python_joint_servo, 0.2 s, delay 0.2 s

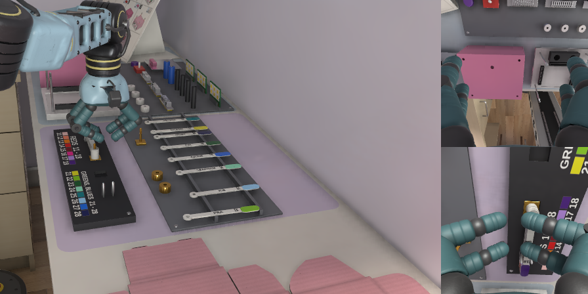R joints 59 60 -77 121 70 -85 -123, 389 -211 818, 0 0 -100, -100 -5 0, 12, tips 19 -15 109, 19 14 109, -19 14 109, -19 -14 109. L joints 106 51 -94 94 -79 97 -47, 498 247 1023, 0 0 -100, 0 -100 0, 112, tips 19 66 131, 19 -66 131, -19 -66 131, -19 66 131. Torso joints 663. Base. Camera 243 -1046 1216, 38 82 -43, 92 -38 8
right.servo_j([1.029, 1.045, -1.345, 2.104, 1.214, -1.492, -2.148])
right.gripper.move(0.012)
right.move_thumb(0.019, -0.015, 0.109)
right.move_index(0.019, 0.014, 0.109)
right.move_middle(-0.019, 0.014, 0.109)
right.move_ring(-0.019, -0.014, 0.109)
left.servo_j([1.848, 0.894, -1.649, 1.642, -1.387, 1.695, -0.818])
left.gripper.move(0.112)
left.move_thumb(0.019, 0.066, 0.131)
left.move_index(0.019, -0.066, 0.131)
left.move_middle(-0.019, -0.066, 0.131)
left.move_ring(-0.019, 0.066, 0.131)
torso.move(0.663)
base.move(0.000, 0.000, 0.000)

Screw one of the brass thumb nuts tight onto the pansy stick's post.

right.servo_j([1.070, 1.093, -1.312, 1.815, 1.301, -1.441, -2.673])
right.gripper.move(0.020)
right.move_thumb(0.019, -0.018, 0.109)
right.move_index(0.019, 0.018, 0.110)
right.move_middle(-0.019, 0.018, 0.110)
right.move_ring(-0.019, -0.018, 0.109)
